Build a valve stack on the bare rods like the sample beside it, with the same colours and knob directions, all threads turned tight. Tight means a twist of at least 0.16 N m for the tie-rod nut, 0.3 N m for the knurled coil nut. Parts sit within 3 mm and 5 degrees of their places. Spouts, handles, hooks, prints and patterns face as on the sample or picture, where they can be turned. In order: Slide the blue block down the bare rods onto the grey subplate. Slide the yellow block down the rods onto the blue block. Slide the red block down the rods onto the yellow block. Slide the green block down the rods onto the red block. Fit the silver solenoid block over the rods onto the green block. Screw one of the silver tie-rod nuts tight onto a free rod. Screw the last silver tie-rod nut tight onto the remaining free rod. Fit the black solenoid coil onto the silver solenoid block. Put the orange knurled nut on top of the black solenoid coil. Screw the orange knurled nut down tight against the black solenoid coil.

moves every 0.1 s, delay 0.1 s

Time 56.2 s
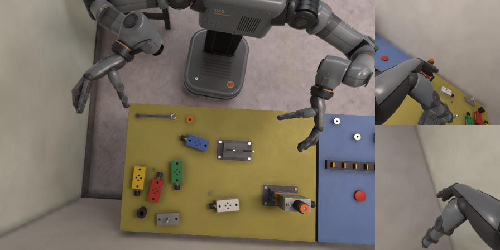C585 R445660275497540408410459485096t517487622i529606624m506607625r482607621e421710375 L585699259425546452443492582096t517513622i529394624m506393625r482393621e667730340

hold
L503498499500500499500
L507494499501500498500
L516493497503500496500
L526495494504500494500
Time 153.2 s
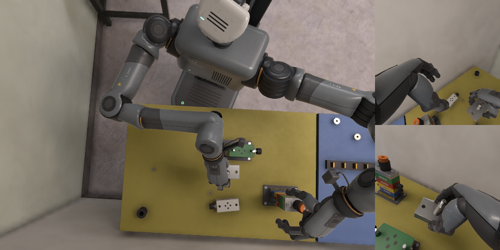C585 R538721230531595499496500400043t517518623i526577625m506577624r486543557e442708281 L565662209463592510526500597060t517492624i527415625m506415625r487460567e636677274

R533497534
R527500528
R519503520501500500500
R512504513
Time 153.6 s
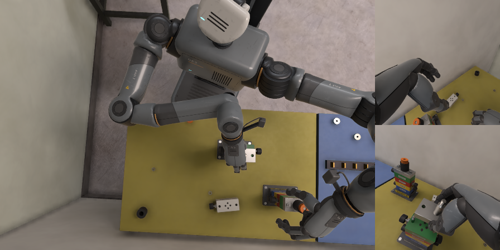C585 R550721242531595498495500400043t517518623i526577625m506577624r486543557e449706278 L566662209463592510526500597060t517492624i527415625m506415625r487460567e635678274

R505503507
R502502503
R500501501
hold
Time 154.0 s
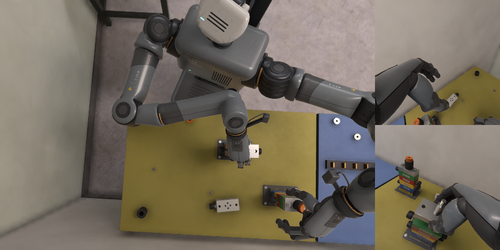C585 R552723244531595499495500400043t517518623i526577625m506577624r486543557e452707277 L565662209463592510526500597060t517492624i527415625m506415625r487460567e635677274

hold
hold
R500500500500501500500
R500502500
R501503500499501501500
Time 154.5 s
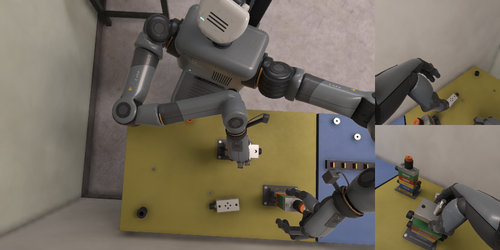C585 R552724244531595499495500400043t517518623i526577625m506577624r486543557e452707277 L565662209463592510526500597060t517492624i527415625m506415625r487460567e635678274

R501504501499502501500
R501504501
R500503501
R500502500
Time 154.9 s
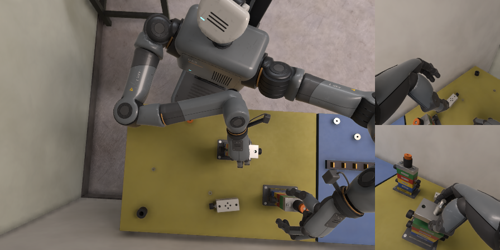C585 R553726244530595497493500400043t517518623i526577625m506577624r486543557e452707277 L566662209463592510526500597060t517492624i527415625m506415625r487460567e635678274

R499502500
R499502501
R500502501
hold
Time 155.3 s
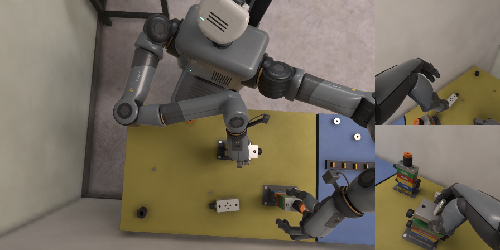C585 R553728244530595497493500400043t517518623i526577625m506577624r486543557e452708277 L565662209463592510526500597060t517492624i527415625m506415625r487460567e635678274

hold
hold
R499503501
R499507501
R500509500
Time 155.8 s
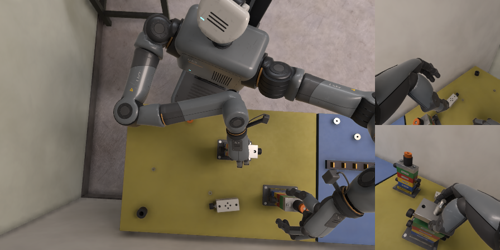C585 R553729244530595497493500400043t517518623i526577625m506577624r486543557e452709277 L566662209463592510526500597060t517492624i527415625m506415625r487460567e635678274

R500510500
R500509501
R500508501t504529492i499484497m500486496
R500505500t501510498i499494499m500495499
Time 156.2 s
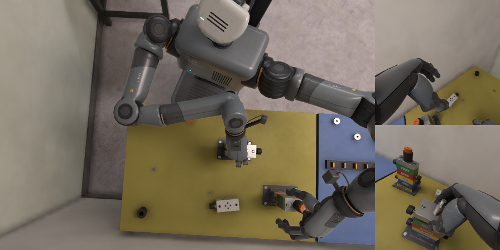C585 R553734244530595497493500400043t517518623i526577625m506577624r486543557e451711277 L565662209463592510526500597060t517492624i527415625m506415625r487460567e635678274

R500502500t500499500i500501500m500501500
Rt500499500
Rt500499500i500502500m500502500
Rt500499500i500502500m500502500
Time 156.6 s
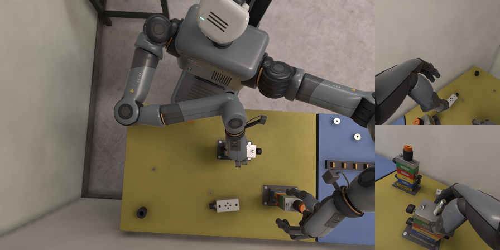C585 R553735244530595497493499400048t517515624i526578625m506579624r486543557e451712277 L565662209463592510526500597060t517492624i527415625m506415625r487460567e635677274

Rt500495500i501506500m500506500r500499502
Rt500491500i501508500m500508500r500499505
Rt500494500i500505500m500505500r500498506
Ri500501500m500501500r500498506
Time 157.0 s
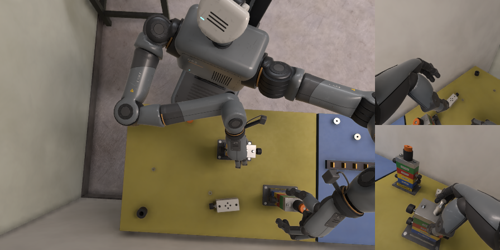C585 R553735244530595497493499400061t517509624i527585625m506586624r487542560e451712277 L565662209463592510526500597060t517492624i527415625m506415625r487460567e635678274

Rt500501500r500499505
Rt500501500 Lt499502500i500497500m500505498
Rr500500502 Lt500509501i501491501m500519490
Lt500516500i502484500m500537469
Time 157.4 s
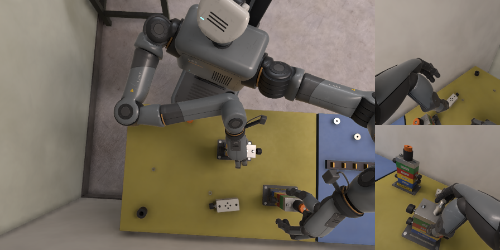C585 R553735244530595497493499400061t517508624i527585625m506586624r487540566e451712277 L565662209463592510526500597060t517493624i527413625m506419623r487460567e635678274

Lt500517498i501486499m500533461
Lt500512497i501491498m500518464
hold
hold
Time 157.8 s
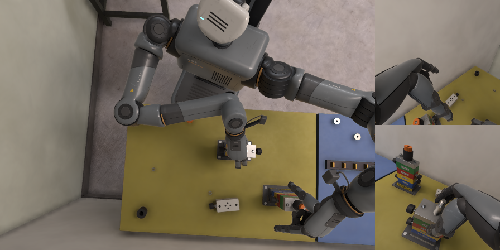C585 R553735244530595497493499400061t517508624i527585625m506586624r487540566e451712277 L565662209463592510526500597069t517512622i529396624m506456578r487460567e635678274

Lm500500497
hold
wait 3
R500493501 L498503500500498500500t500488502i499505501
R500485501 L496508500500495499500t500483501i499511501
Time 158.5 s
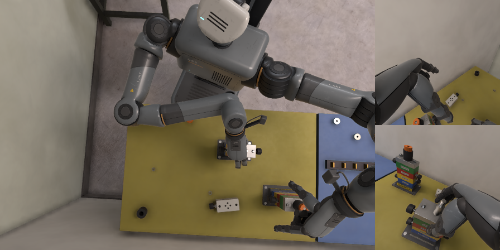C585 R553735244530595497493499400061t517508624i527585625m506586624r487540566e451712277 L565662209463592510526500597070t517513622i529396624m506456575r487460567e635678274

R499474500e503485498 L492514499500491498500t500483496i499510500
R499463500 L489519498499488498500t500487490i499507498
R499454500500500501500 L487524498499485498500t500488486i499507493
R497450501 L486527498500483497500t500489489i499511486
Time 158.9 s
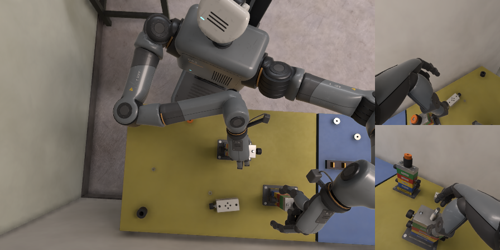C585 R553724244530595497493499400061t517508624i527585625m506586624r487540566e453706277 L562668208464593505513500599043t517492619i528409625m506456575r487460567e636678275

R491449502 L485528498500482497500t500490494i499511486
R482452503500500501500e491468506 L485528497500482497500t500491498i499510491
R473456505e479463512 L485528497501482497500i499510496
R467459507500500501500e474464517 L484529498501482496500i499510499
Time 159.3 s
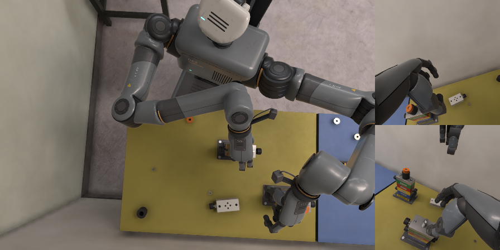C585 R549703245528596498493500400061t517508624i527585625m506586624r487540566e453695277 L556680206468595495486500599023t517479608i527424610m506456575r487460567e635678274

R463464509e471474519 L485529498501482496500i499505500
R460468509500500501500e467477524 L486529497501482497500i499504500
R457472509e468483525 L486529497501482498500i500502500
R455475509501500502500e468487527 L486529497501482497500t500498500
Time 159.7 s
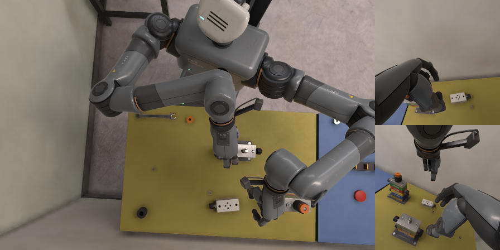C585 R533686249527596497493499400061t517508624i527585625m506586624r487540566e440682286 L550693205475596489460500592015t517476608i526433609m506456575r487460567e630675267

R453477510e468489531 L486529497501482497500t501498499i500504499r500500499
R453478510e470495530 L486529497502482497500t500499500i500500499r500500501
R453481510500500501500e473501528 L487529497502482497500t500499500i500499500r500500501
R452483510500500502500e473497534 L487529497502482498500
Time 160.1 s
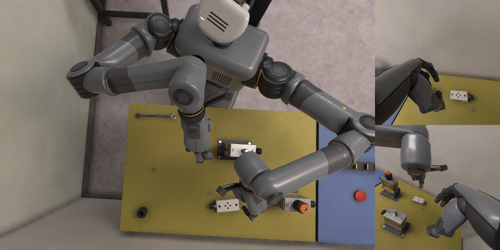C585 R513676253526597498493499400061t517508624i527585625m506586624r487540566e426678299 L544706203482597485437500577011t518474608i526436608m506456575r487460566e621673256

R452485510e475498537 L487530497502482498500
R452486511501500502500 L488530498502482498500r500500499e470501480
R451487511 L488529497502482498500e470497484
R450487510e482504535 L488529497503482499500e469494487
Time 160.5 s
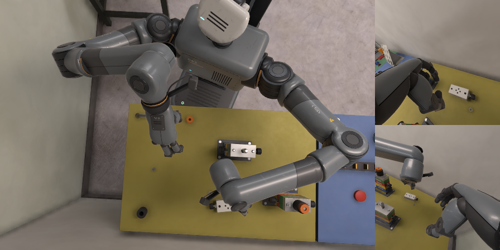C585 R491669258524597498493499400061t517508624i527585625m506586624r487540566e415679313 L539719202490598484418501557012t517473608i526434609m506456575r487460567e608673247

R450489511500500501500e484500541 L489530497503482499500e468494489
R450490512500500502500e488502537 L489529497502482499500e468495490
R450490512e491505531 L490529497503482499500e468497491
R450492511501500501500 L491530497503482499500e468498493
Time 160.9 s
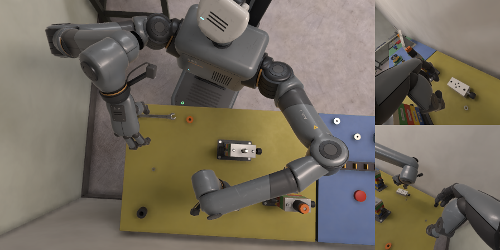C585 R469664263522597498493499400061t517508624i527585625m506586624r487540566e408681330 L534732201496599486405501532012t517473608i526434609m506456575r487460566e594670241

R450493510501500502500 L491531496503482500500e470503493
R450494510 L491531497503482500500
R450495511 L492531497503482500500
R450496511500500502500 L493531497502482501500
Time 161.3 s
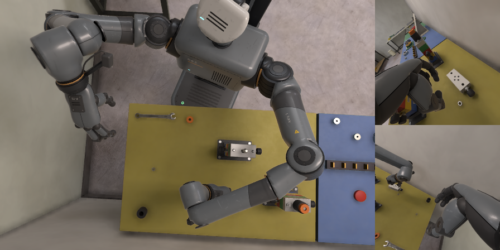C585 R444661268521598498494499400061t517508624i527585625m506586624r487540566e405684344 L530748199501600491400501501012t517473608i526434609m506456575r487460566e578675236

R450497511 L493531498502482501500
R451499511 L494531498503483501500
R456502510501500501500 L495531498503483501500
R464504508501500502500 L496531498503482501500
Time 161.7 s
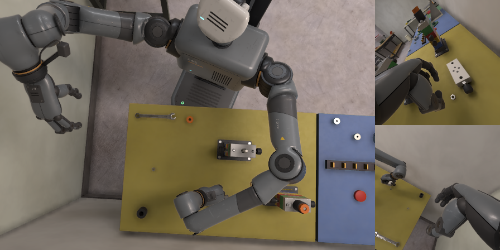C585 R422660273520598498494499400061t517508624i527585625m506586624r487540566e405686352 L527761198502600495403500474012t517473608i526434609m506456575r487460566e571686233

R476505505e501500511 L498528499502484501500
R487506503e502498513 L499523499501487502500
R495504502e501500507 L500515499501491502500
L500509500501495501500
